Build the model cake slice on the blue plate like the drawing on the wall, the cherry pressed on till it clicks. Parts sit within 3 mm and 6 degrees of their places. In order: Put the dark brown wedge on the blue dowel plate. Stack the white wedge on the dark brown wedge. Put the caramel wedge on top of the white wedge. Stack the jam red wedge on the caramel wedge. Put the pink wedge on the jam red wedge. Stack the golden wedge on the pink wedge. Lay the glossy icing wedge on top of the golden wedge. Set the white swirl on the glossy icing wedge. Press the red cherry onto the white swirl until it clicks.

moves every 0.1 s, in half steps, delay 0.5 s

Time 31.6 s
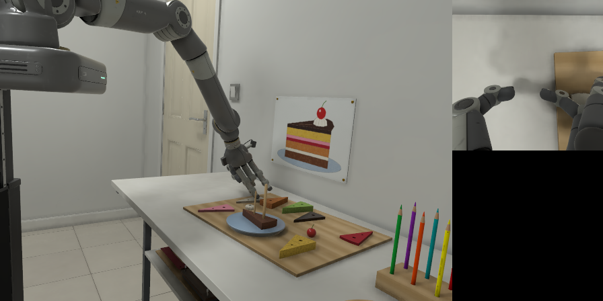C509 R523585575532590529553509416045t500465658i530624657m500533660r470624658e456448509

R502460488498502503500r500504495
R510464469492500507500r500502497
R518476443485498510500r500502498
R523492421483498511500
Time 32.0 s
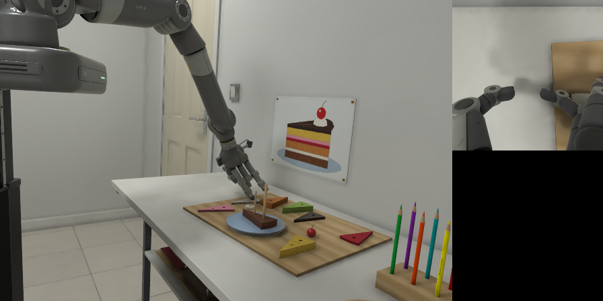C509 R519584571532590529553509416045t500465658i530624657m500533660r470623658e456443509

R526504407480498512500r500503497
R523514410480498512500r500503497
R522518423485500510500e533506473
R516522442489500508500r500503497
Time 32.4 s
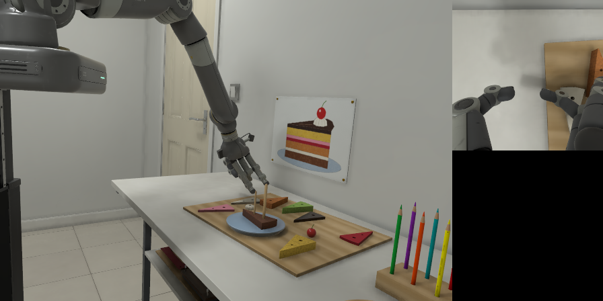C509 R520577565529592526552507415045t500465658i530624657m500533660r470622660e456436507

R510522462491500504500r500503497
R505518482
R503512495r500503497
R501506498r500506495
